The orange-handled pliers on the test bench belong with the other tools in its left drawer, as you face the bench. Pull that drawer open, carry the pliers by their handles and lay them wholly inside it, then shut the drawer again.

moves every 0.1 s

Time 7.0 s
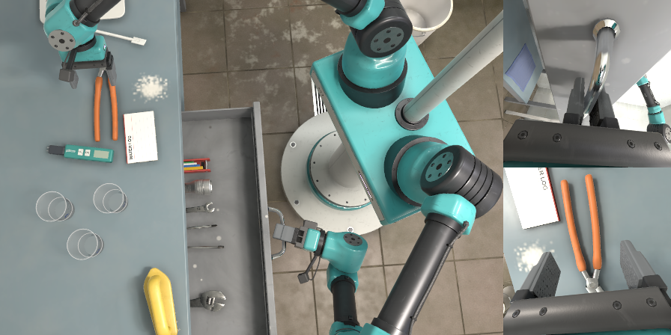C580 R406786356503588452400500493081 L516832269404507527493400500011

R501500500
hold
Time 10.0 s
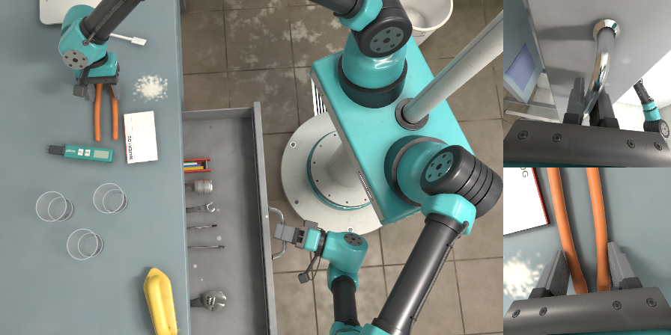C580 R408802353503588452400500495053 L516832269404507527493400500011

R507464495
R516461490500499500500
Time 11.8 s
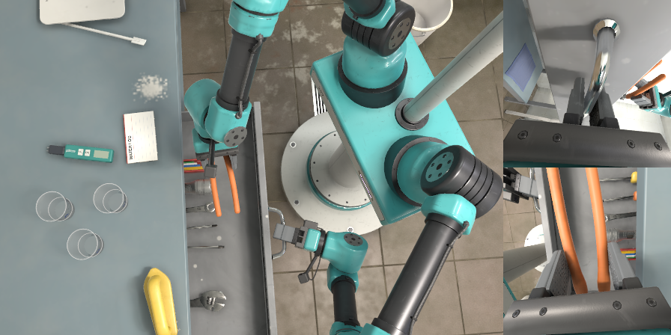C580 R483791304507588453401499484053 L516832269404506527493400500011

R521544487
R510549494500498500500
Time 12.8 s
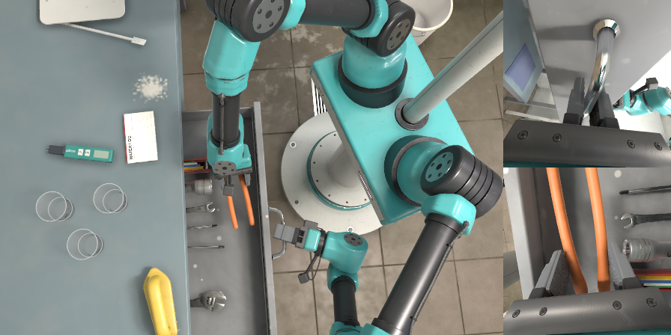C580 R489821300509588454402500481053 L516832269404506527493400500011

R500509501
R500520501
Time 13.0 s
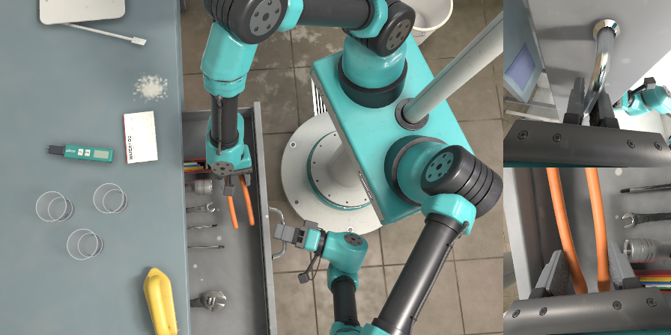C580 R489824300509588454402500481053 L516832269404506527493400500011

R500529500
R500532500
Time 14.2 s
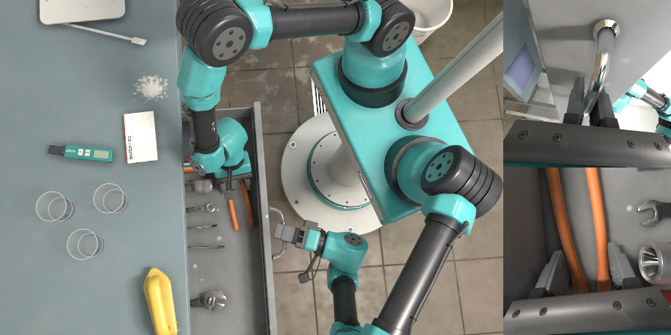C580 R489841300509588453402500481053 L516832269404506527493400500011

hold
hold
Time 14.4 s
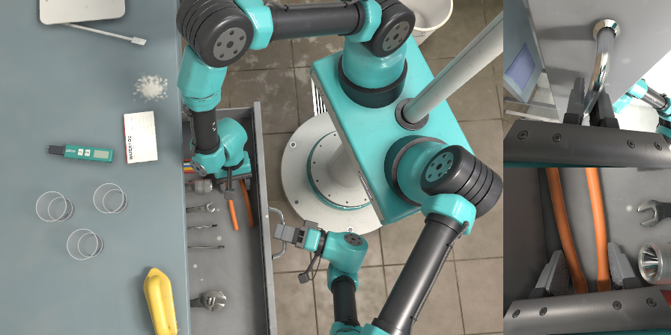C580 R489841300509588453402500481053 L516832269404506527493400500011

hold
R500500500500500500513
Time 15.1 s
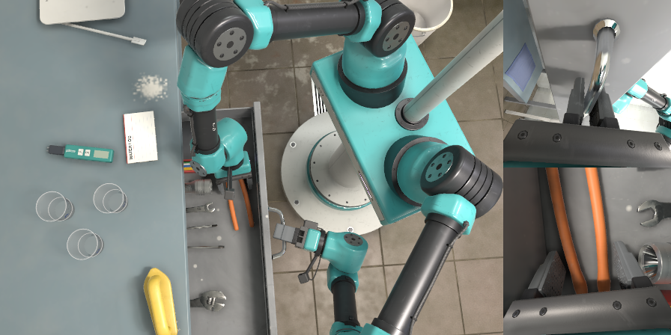C580 R489841300509588453402500481066 L516832269404506527493400500011

R501480500
R501467500499500500500
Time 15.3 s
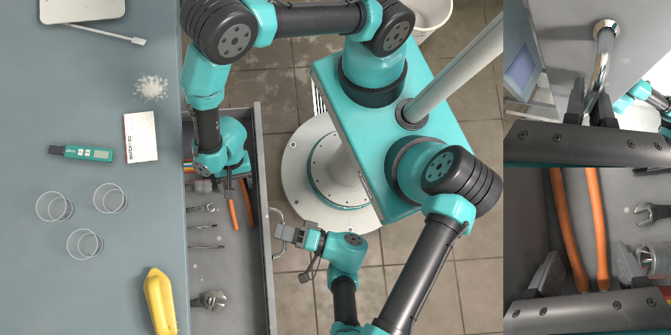C580 R489837300509588453402500481066 L516832269404506527493400500011

R500455499498500500500
R500448501496500500500
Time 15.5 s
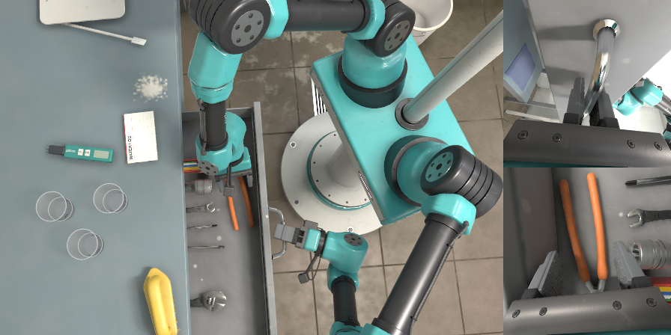C580 R489828300509587452402500481066 L516832269404506527493400500011

R499445502495500499500
R498451507495500499500 L498501500
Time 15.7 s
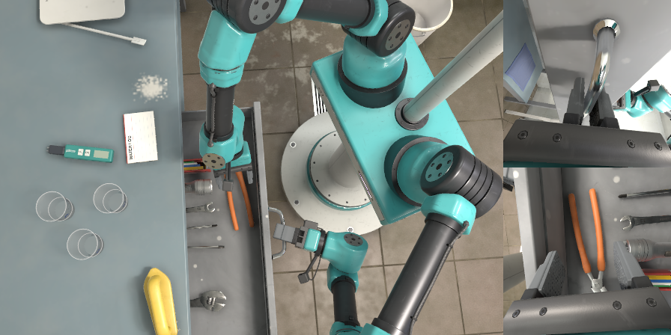C580 R489816300510585449402500481066 L516832269404506528493400500011

R498455511495500499500 L488501499
R498467512496500499500 L475501498
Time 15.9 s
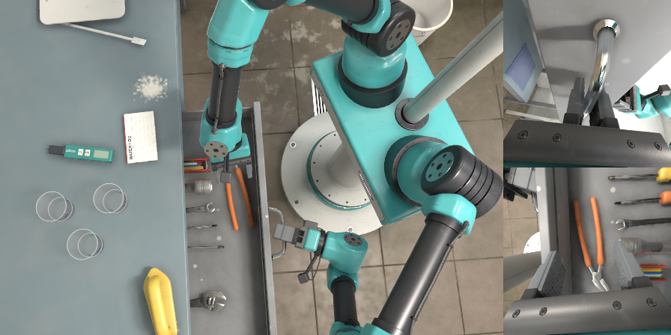C580 R489806303510583445402500481066 L515832269404506528493400500011

R497478509497500499500 L462501497
R498488505 L454501496
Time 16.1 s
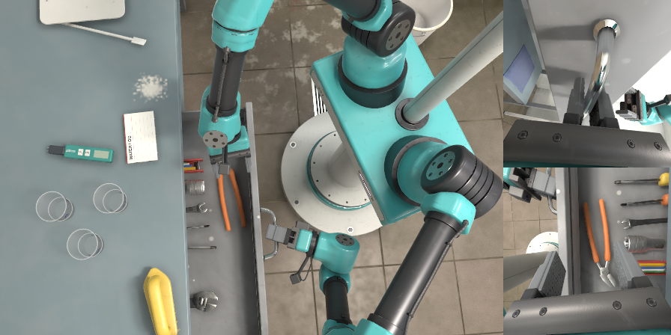C580 R488801305511582444402500481066 L509832268404507528493400500011

L450501496
L447500496
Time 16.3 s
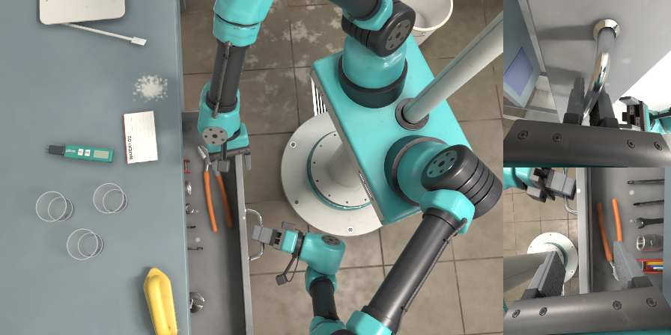C580 R488800305511582443402500481066 L499832268404507528493400500011

L447500496
L446500496
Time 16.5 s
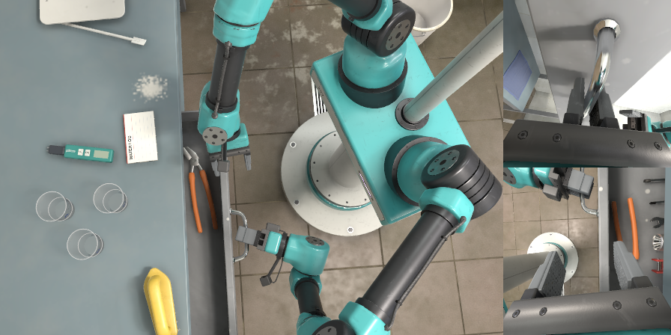C580 R488800305511582443402500481066 L489832267404507528493400500011

L447500496
L449500496
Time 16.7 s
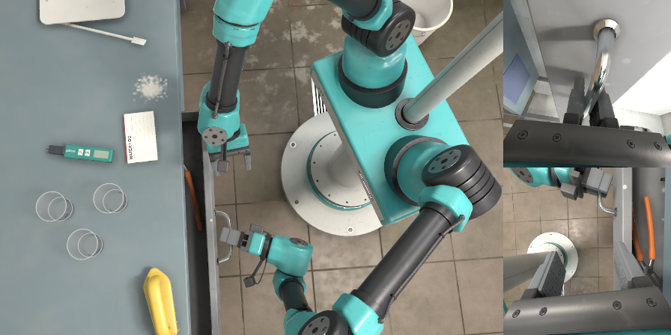C580 R488800305511582443402500481066 L478833266404507528493400500011

L449500496
L454500497
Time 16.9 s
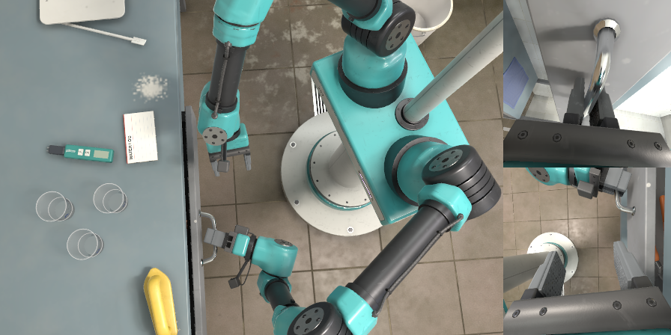C580 R488800305511582443402500481066 L469833265404507528493400500011

L459500497
L467500498
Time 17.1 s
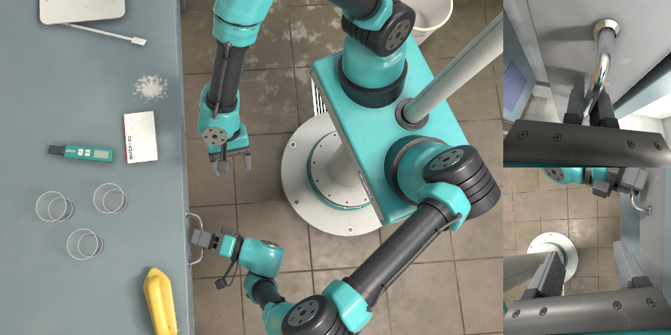C580 R488800305511582443402500481066 L461833265404507528493400500011

L473500498
L480499499
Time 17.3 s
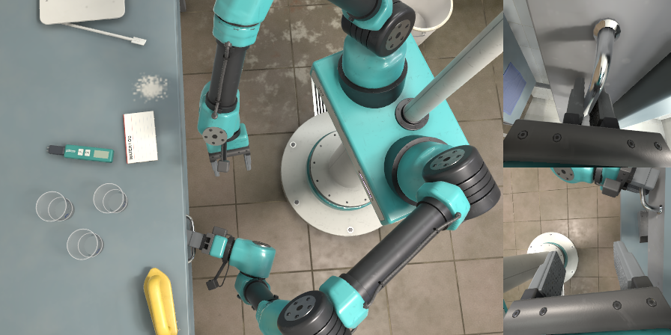C580 R488800305511582443402500481066 L456833265404507528493400500011

L484499499
L486499499
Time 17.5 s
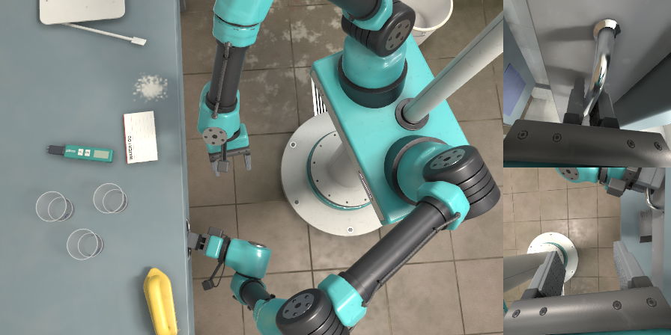C580 R488800305511582443402500481066 L453833264404507528493400500011

L487499499
L490499499
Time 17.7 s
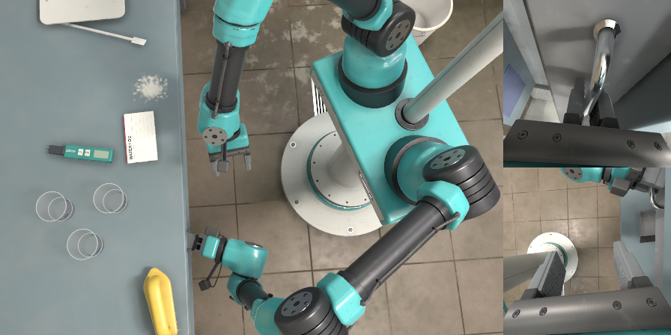C580 R488800305511582443402500481066 L451833264404507528493400500011

hold
hold
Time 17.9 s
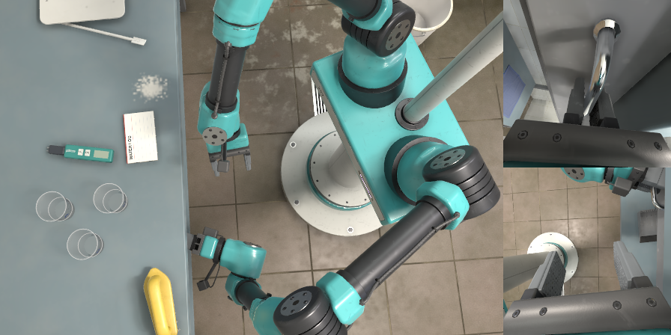C580 R488800305511582443402500481066 L451833264404507528493400500011

R500500501 L498499500498500500540
L499499500498500500540
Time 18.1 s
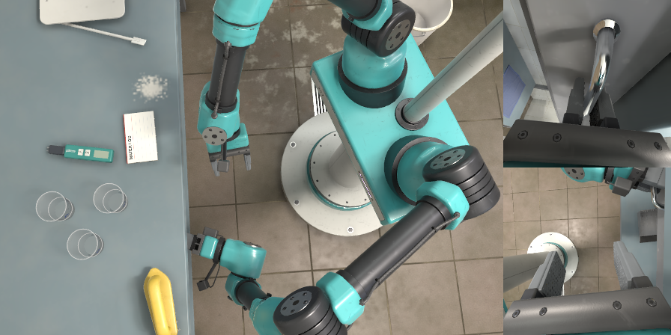C580 R488800305511582443402500481066 L450833264404507528493400500016

R500500500 L501500500498500500540
L505501500499500500539
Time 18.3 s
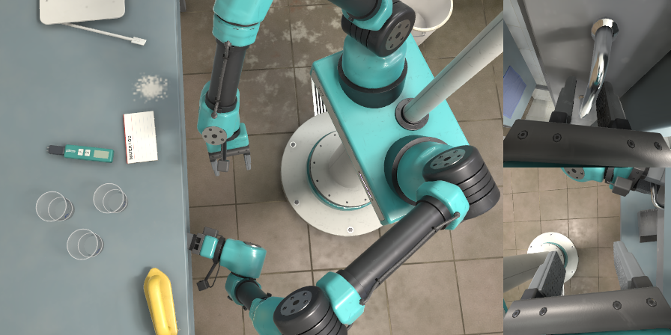C580 R488800305511582443402500481066 L451833264404507528493400501034

L512500497
L521498494
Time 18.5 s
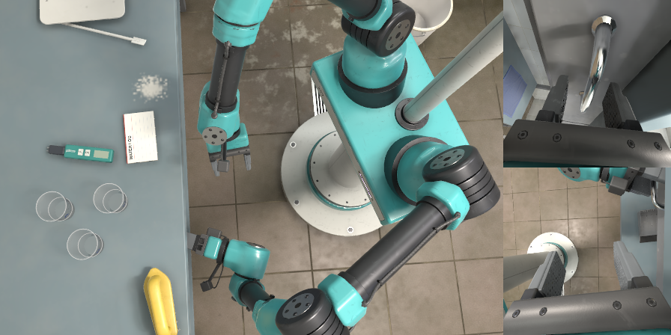C580 R488800305511582443402500481066 L454832263404507528493400502052

L532497494
L540495497
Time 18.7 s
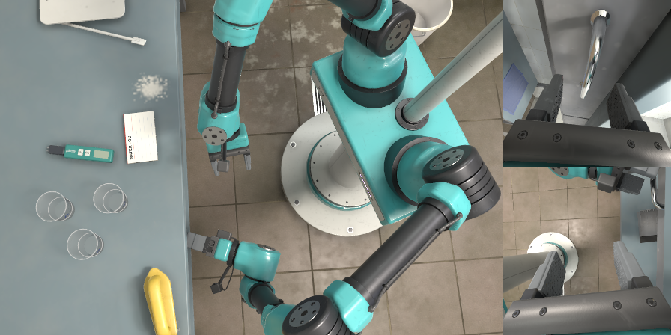C580 R488800305511582443402500481066 L462832262404507528493400502060

L540492503
L535491509
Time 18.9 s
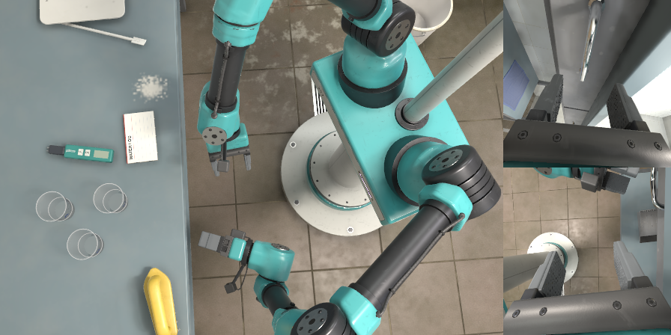C580 R488800305511582443402500481066 L470830263404507528493400502060

L526492510
L518495507
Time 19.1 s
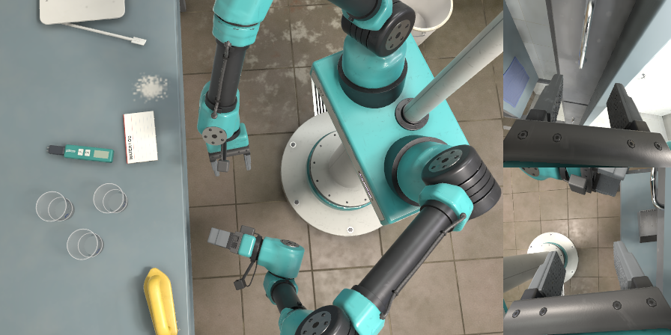C580 R488800305511582443402500481066 L475828265404507528493400502060

L509498504
hold
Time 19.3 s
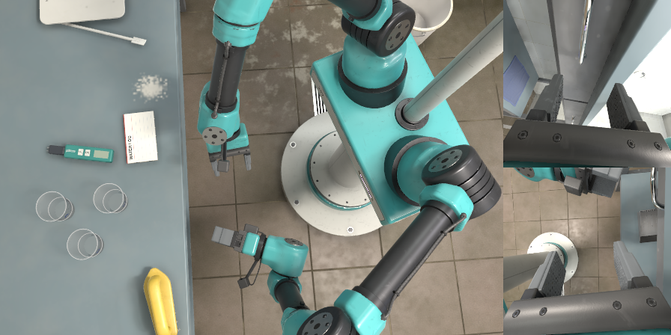C580 R488800305511582443402500481066 L477828266404507528493400502060

hold
L500500500
L499500500500500500460
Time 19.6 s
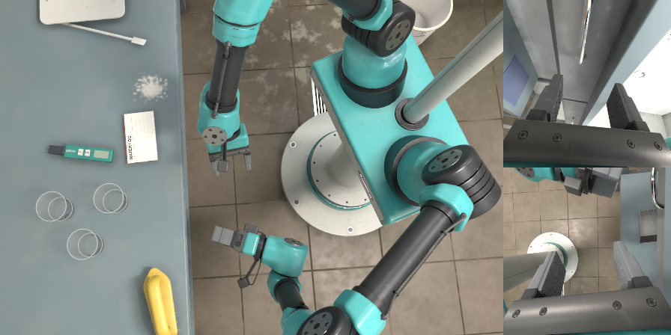C580 R488800305511582443402500481066 L477828266404507528493400502060

L491503499500499500460
L483505499500500500460
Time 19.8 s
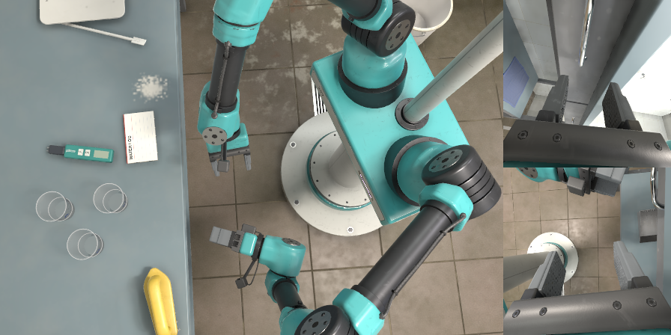C580 R488800305511582443402500481066 L474829266404507527493400501043

L478506499500500500460
L478506499500500500461
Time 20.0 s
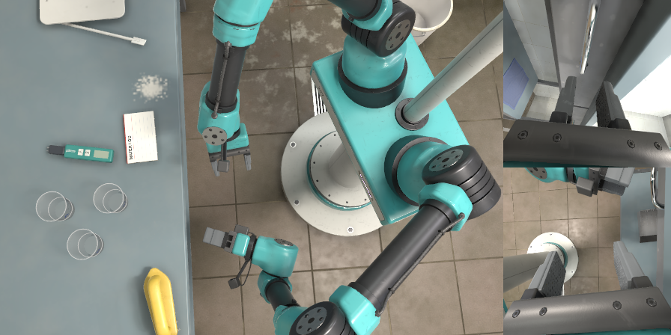C580 R488800305511582443402500481066 L469830266404507528493400501025

L477506499
L479506499
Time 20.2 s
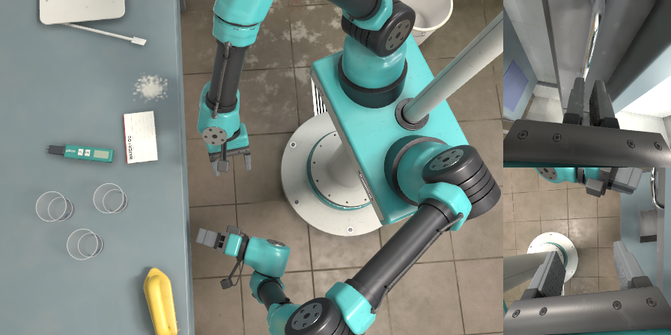C580 R488800305511582443402500481066 L465831265404507528493400501007

L483505499
L487502499
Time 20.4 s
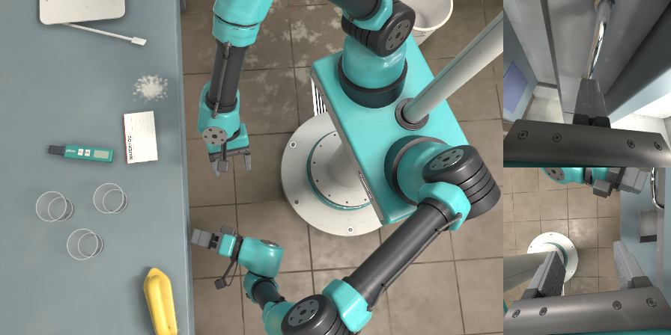C580 R488800305511582443402500481066 L461832265404507528493400501000

L490500499
L491500499
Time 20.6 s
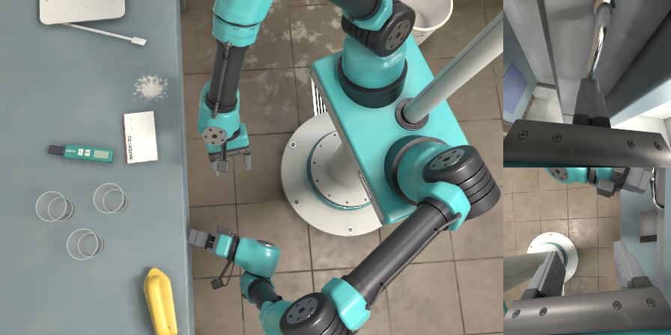C580 R488800305511582443402500481066 L460832265404507528493400501000

L491500499
L489500499
L489500498
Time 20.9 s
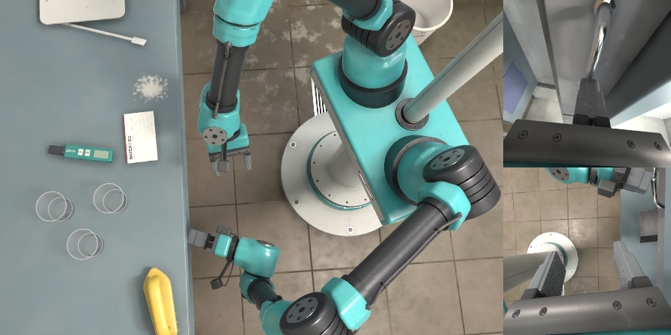C580 R488800305511582443402500481066 L459832265404507528493400501000

hold
hold
L498500499499500500540
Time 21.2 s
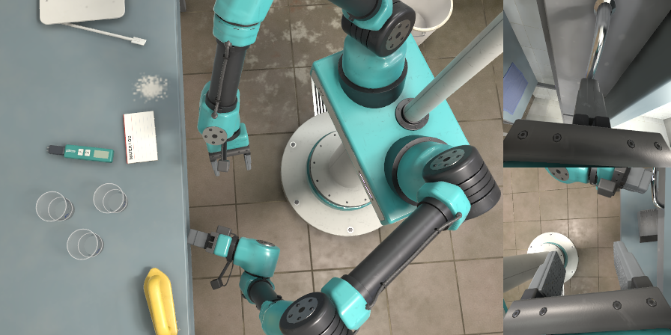C580 R488800305511582443402500481066 L459832265404507528493400502000

L507500500499500500540
L520498501500500500540
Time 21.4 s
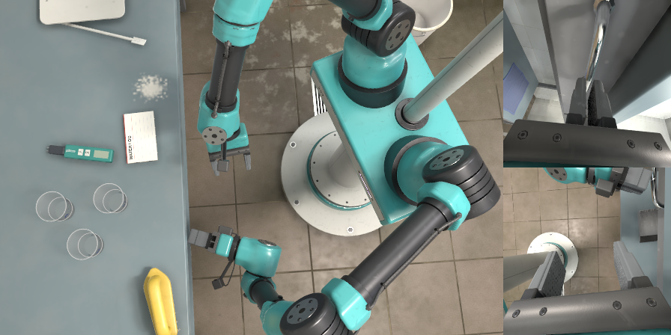C580 R488800306511582443402500481066 L461832265404507528493400502012

L529495502500500500540
R500500500 L530492502500500500539
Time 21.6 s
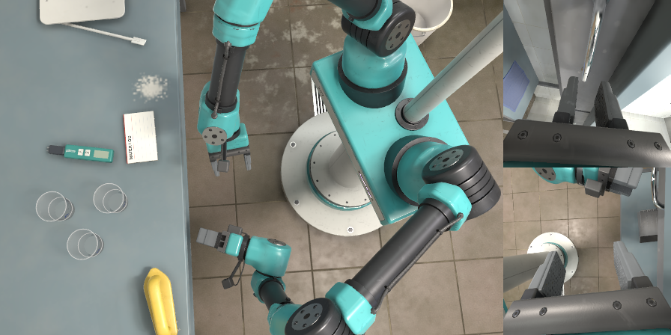C580 R488800305511582443402500481066 L468831266404507527493400502030

L528491502
L522493501
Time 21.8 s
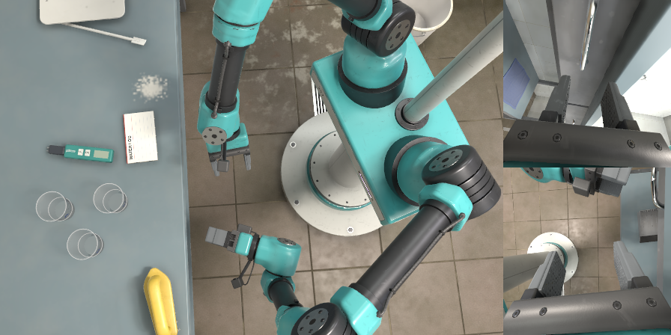C580 R488800305511582443402500481066 L474829266404508527493400502048

L515495501
L508498501
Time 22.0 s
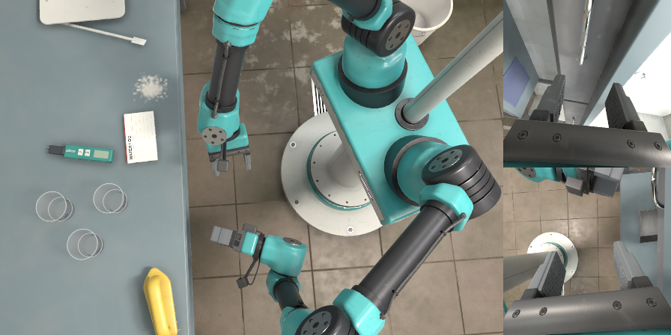C580 R488800305511582443402500481066 L477828266404507527493400502055

hold
hold
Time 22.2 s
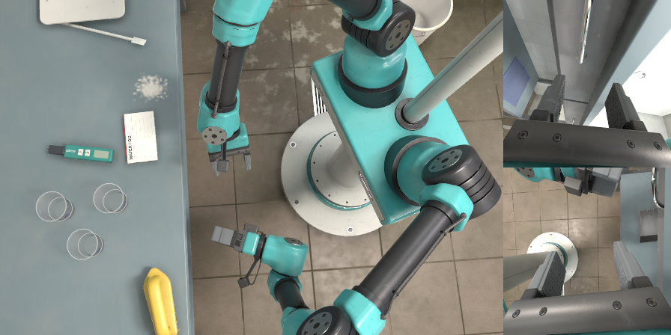C580 R488800305511582443402500481066 L477828266404507527493400502055

hold
hold
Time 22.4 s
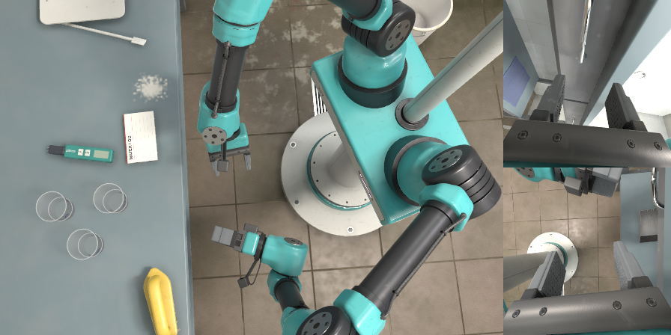C580 R488800305511582443402500481066 L477828266404507527493400502055

hold
hold
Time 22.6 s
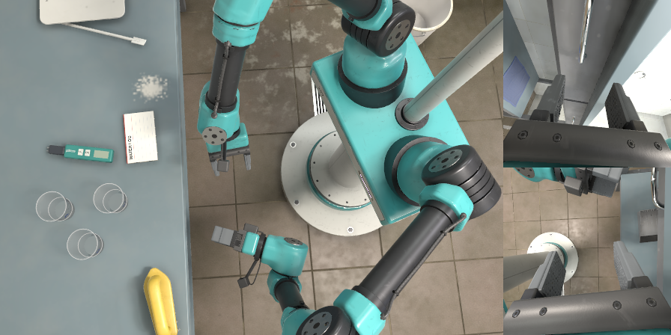C580 R488800305511582443402500481066 L477828266404507527493400502055

hold
hold
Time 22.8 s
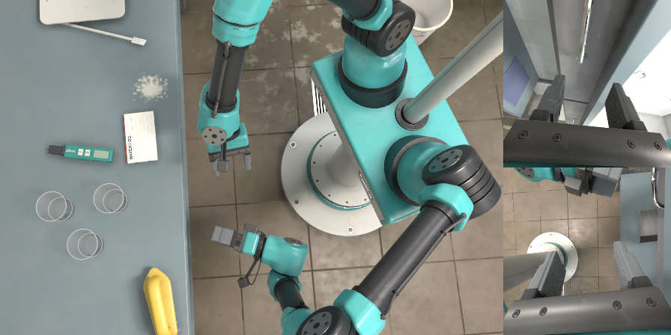C580 R488800305511582443402500481066 L477828266404507527493400502055

done
